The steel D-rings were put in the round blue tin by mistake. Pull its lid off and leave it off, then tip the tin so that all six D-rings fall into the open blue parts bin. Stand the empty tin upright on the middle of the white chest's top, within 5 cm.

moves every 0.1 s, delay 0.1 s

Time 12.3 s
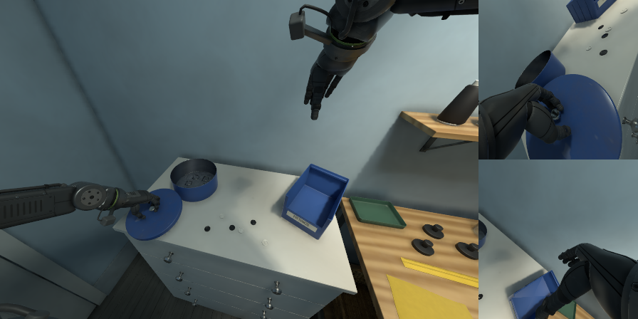C536 R536529333500600500522500597081t513490603i518589604m503590605r489590602l476588586e580493247 L418622331502600503436504423037t512484605i518437605m504430605r489434602l476439593e377541254

L510456526503510497500i500500501m499503501r500502501
L514470539503515496500i501507502m499508501
L516486548504518495500i501507501l500499500
L516498552505520495500
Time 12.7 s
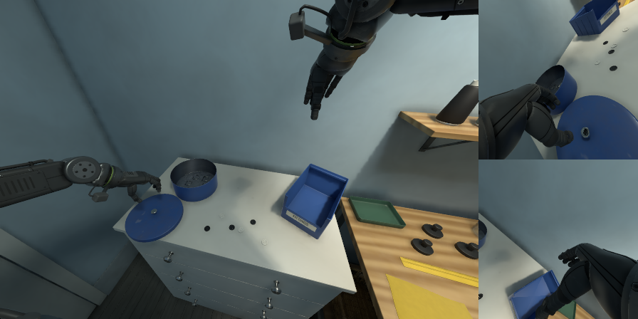C536 R536529333500600500522500597081t513490603i518589604m503590605r489590602l476588586e579493248 L419606340505600505429507430049t512489604i517428605m503427605r489430602l477430592e376545256

L517503553505520495500
L517504548505519495500i500501500
L516504543505517496500
L513504530504513497500
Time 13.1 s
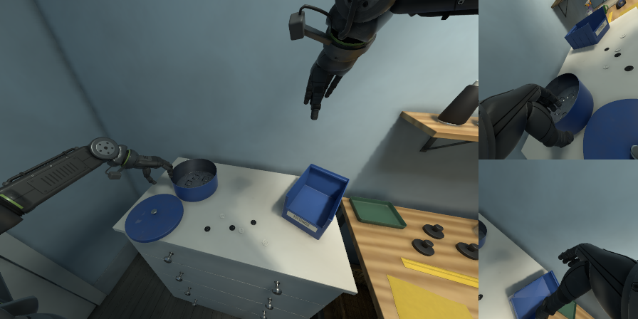C536 R536529333500600500522500597081t513490603i518589604m503590605r489590602l476588586e580493247 L425606358514599508415516450046t512490604i518431605m503431605r489431602l477429592e383570272

L508503516
hold
hold
hold
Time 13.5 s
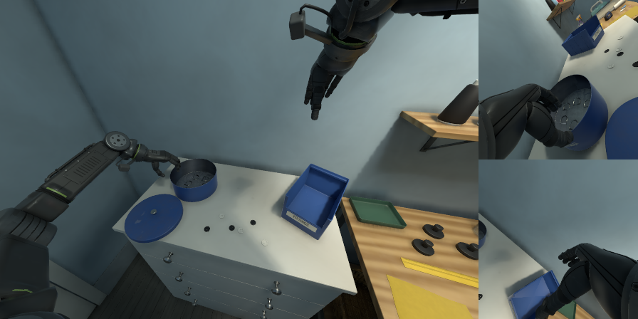C536 R536529332500600500522500597081t513490603i518589604m503590605r489590602l476588586e579493246 L428607366518598510410520461046t512490604i518431605m503431605r489431602l477429592e390577282

hold
hold
L502513498t500497500i500503500m500503500r500503500l500503500
L503527497t500495500i500505500m500505500r500505500l500505500
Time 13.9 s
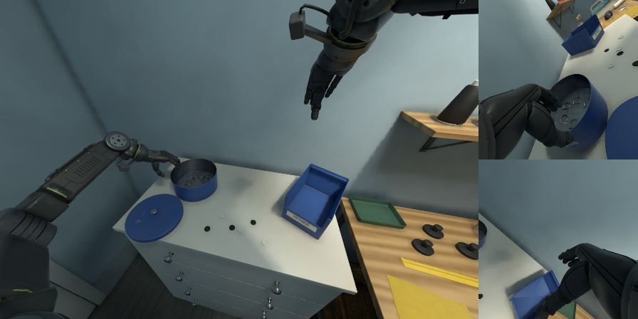C536 R536529333500600500522500597081t513490603i518589604m503590605r489590602l476588586e580493247 L428607367518598510410520461046t512490604i518431605m503431605r489431602l477429592e390577282

L503538497t500495500i500505500r500505500
L502541497t500496500i500505500m500505500r500505500l500505500
L502540498t500496500i500505500m500504500r500505500l500505500
L502537498i500505500m500504500r500505500l500505500
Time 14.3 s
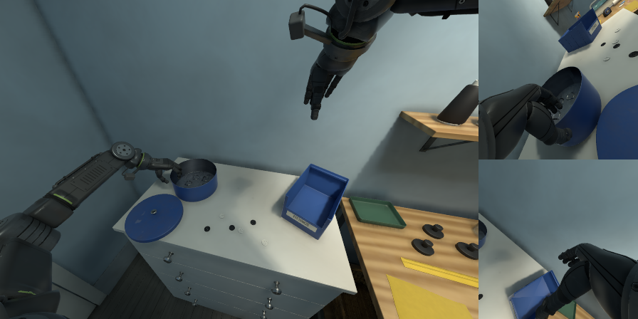C536 R536529333500600500522500597081t513490603i518589604m503590605r489590602l476588586e580493247 L428620366518598510410520461034t513484604i518438605m503437605r489437602l477436592e392582281

L501529498t500496500i500505500m500504500r500505500l500505500
L501521497i500505500m500504500r500505500l500505500
L501511498t500496500i500505500m500504500r500505500l500505500
L501505498t500496500i500505500m500504500r500505500l500505500
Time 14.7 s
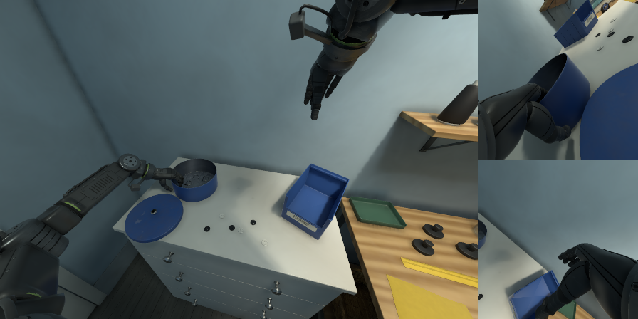C536 R536529333500600500522500597081t513490603i518589604m503590605r489590602l476588586e580493247 L428630366518598510410520461024t513480604i518444605m503442605r489444602l477442592e393586281

L501501498t500496500i500505500m500504500r500505500l501500500
Lt500496500i500505500m500504500r500505500l500499500
Lt500496500i500505500m500504500r500505500
Lt500496500i500505500m500505500r500505500
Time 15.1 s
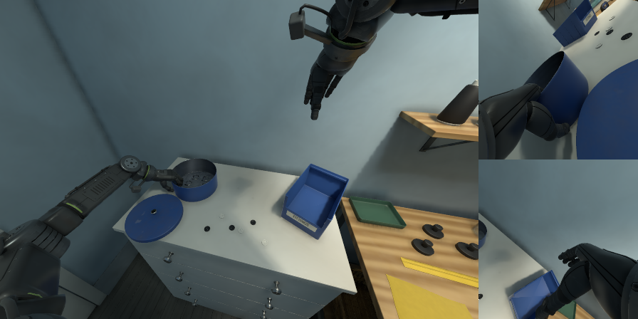C536 R536529333500600500522500597081t513490603i518589604m503590605r489590602l476588586e579493247 L428630366517598510410520461015t513476604i518450605m503446605r489449602l477444592e393586281

Lt500501500i500505500m500505500r500505500
Lt500501500i500505500m500505500r500505500
Li500504500m500505500r500504500
Lm500505500
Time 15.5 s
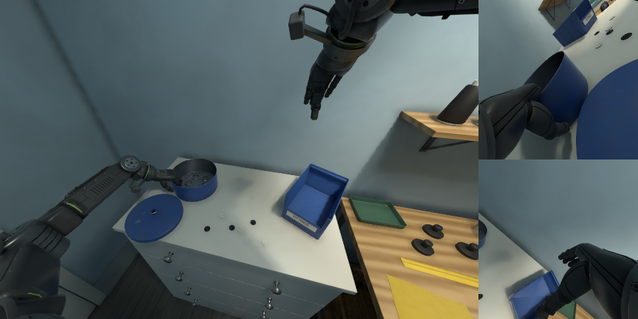C536 R536529333500600500522500597081t513490603i518589604m503590605r489590602l476588586e579493247 L428630366517598510410520461009t513476605i518455606m503452605r489455602l476443592e393586281

Lt500498500m500501500
Lt501485496i499508497m501502499l501501500
Lt502477492i499512495m501504497l501502500
Lt502480493i499510496m500504498r500505500
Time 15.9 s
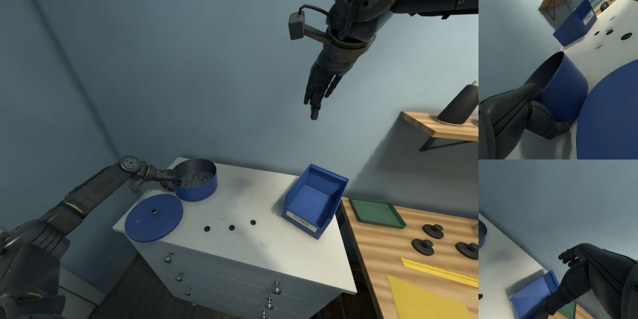C536 R536529333500600500522500597081t513490603i518589604m503590605r489590602l476588586e579493247 L428630366517598510410520461003t513474604i518459605m503456605r489457602l476443592e393586281

Lt502479492i497511495m500503499r501504498
Lt501476489i496513493m500503499r501505498l500502500
Lt502472487i495515492m500503498r501506497
L501499498t501475489i495513493m500501499r501504498
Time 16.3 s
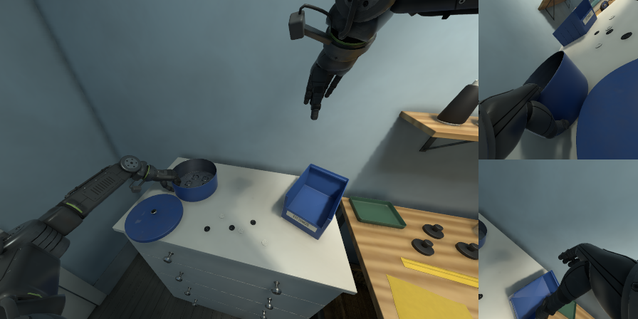C536 R536529333500600500522500597081t513490603i518589604m503590605r489590602l476588586e579493247 L428630366517598510410520461000t514472604i519460605m504460603r489458602l477446592e393586281

L501492498t502473487i498515492m500502498r501506497l501502499
L502483498t502470485i498517491m501504498r502506497
L502474499t503468483i497519490
L502471498
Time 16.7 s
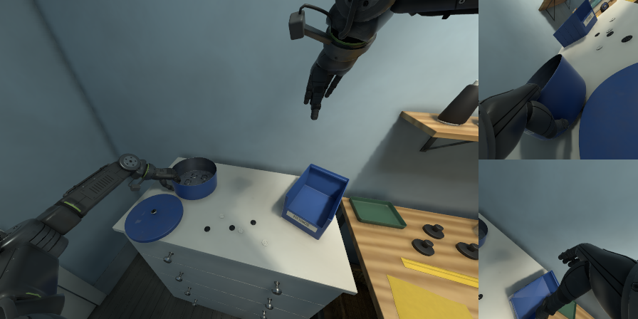C536 R536529332500600500522500597081t513490603i518589604m503590605r489590602l476588586e580493246 L429626366517598509410519461000t515471604i517459605m504461602r490461602l477448591e392584281

L502478498i498520488r501503498
Lt502468483i498520489
L501494498
hold
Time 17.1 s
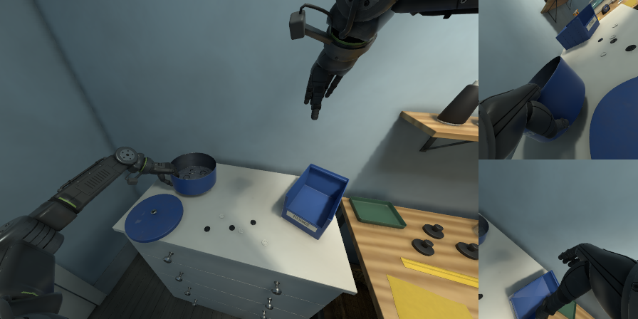C536 R536529332500600500522500597081t513490603i518589604m503590605r489590602l476588586e580493246 L429621366517598509410519460000t515471604i517459605m505461602r490460602l477448591e392582281

hold
L501498498501500498500
hold
L501493500504503498500
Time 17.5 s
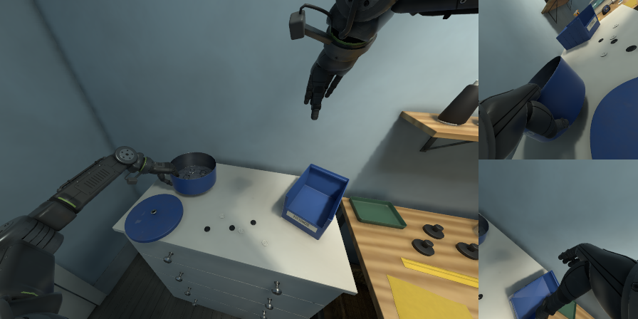C536 R536529332500600500522500597081t513490603i518589604m503590605r489590602l476588586e580493246 L428621366517598509410520460000t515471604i517459605m505461602r490460602l477448591e392582281

L502485504509508498500
L505476508513512498500t501468483r500503498e507497511
L511471510515515500500
L518467511515517501500
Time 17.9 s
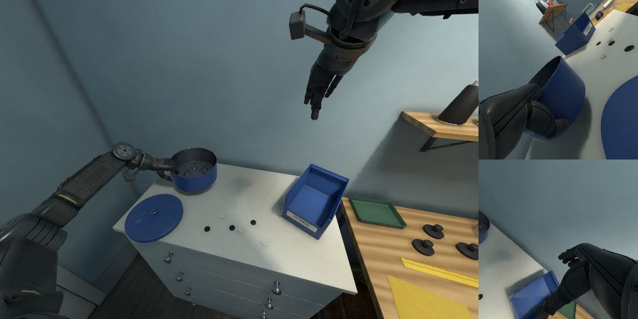C536 R536529332500600500522500597081t513490603i518589604m503590605r489590602l476588586e580493246 L430614369520596519406524474000t514471604i517460605m505461603r490460601l477448591e393581284

L526466511515517502500e516494522
L535466510514517502500e516488524
L543467509514517502500e516485523
L550467507515517501500e517485524
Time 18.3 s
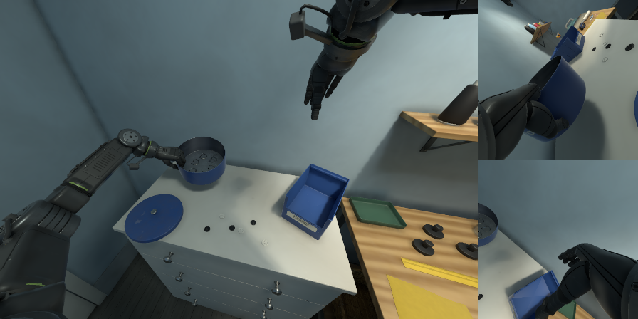C536 R536529332500600500522500597081t513490603i518589604m503590605r489590602l476588586e580493246 L438605374521593529403523496000t514471604i517460605m505461603r490460602l477448591e397579289

L555469505515517500500e519488522
L558472503514516500500t500468483l501501500e522492522
L560474502513514500500
L561476500512513499500
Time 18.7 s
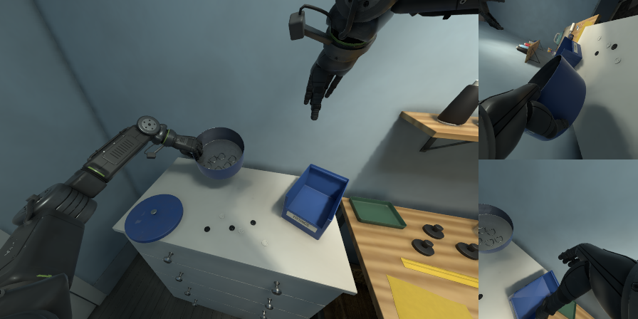C536 R536529332500600500522500597081t513490603i518589604m503590605r489590602l476588586e580493246 L460593377527587541404519522000t514471604i517460605m505461603r490459602l477448591e405574298

L562477500512513498500
L562478499511512498500
L562479498511511498500
L562480497511511498500e530495516
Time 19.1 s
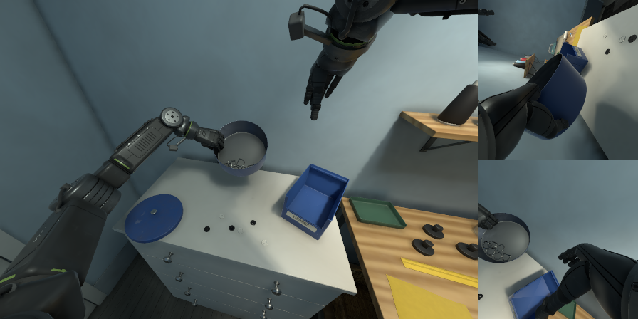C537 R536529332500600500522500597081t513490603i518589604m503590605r489590602l476588586e579492246 L482586378533581548409515538000t514471604i517460605m505461603r490459602l477448591e417573305

L562481496511511497500
L563482495510511497500
L563483494510510497500
L563483494511509496500
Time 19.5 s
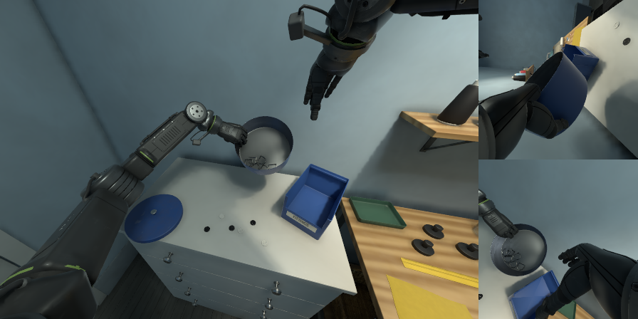C537 R536529332500600500522500597081t513490603i518589604m503590605r489590602l476588586e579492246 L504579378541574553415511552000t513471604i517460605m505460603r490458602l477448591e430571311

L563484494511509496500i498518490
L563485494511509496500
L563486493511509496500i498516491r501507497e538492506
L563488493511509495500
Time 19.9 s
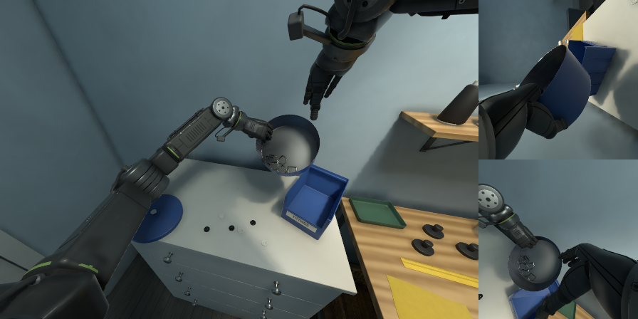C537 R535529332500600500522500597081t513490603i518589604m503590605r489590602l476588586e579492246 L523574377549566557421506561000t512472604i518461604m505460603r489456603l478448591e441570314

L563489492512509495500
L563490492514509494500i498515492r502509496
L562491492515509493500
L558492493516508492500
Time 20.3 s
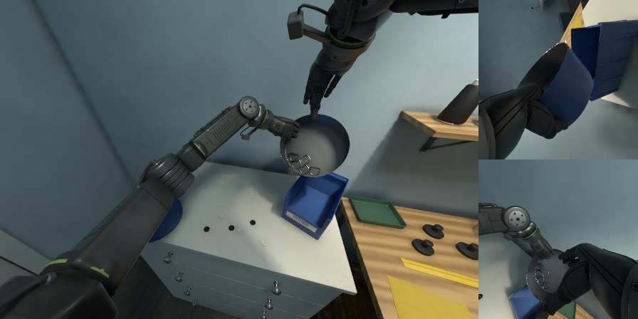C537 R535529332500600500522500597081t513490603i518589604m503590605r489590602l476588586e579492246 L546570375559554560429499570000t512472604i517462604m505460603r489455603l478448591e457566314

L549494494517508491500
L538496497518507491500
L526497502518505490500
L516498504515503492500t504468483i498514492m499505497r501510495l499500500
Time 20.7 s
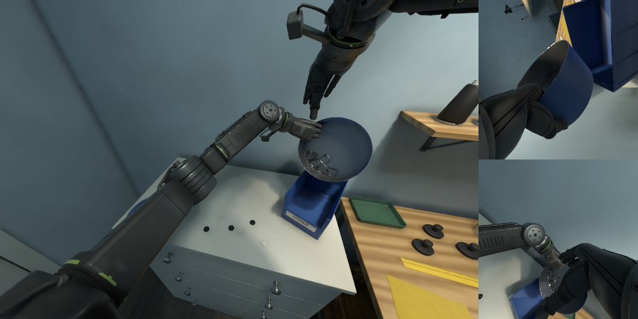C536 R535529332500600500522500597081t513490603i518589604m503590605r489590602l476588586e578492246 L562568374569535564435490576000t511472604i517462604m505460603r490455604l478448591e471566312

L508499502509502495500
Li498513493r501511494
L501500498t505467483i498511494m501504498
L500500498499500499500
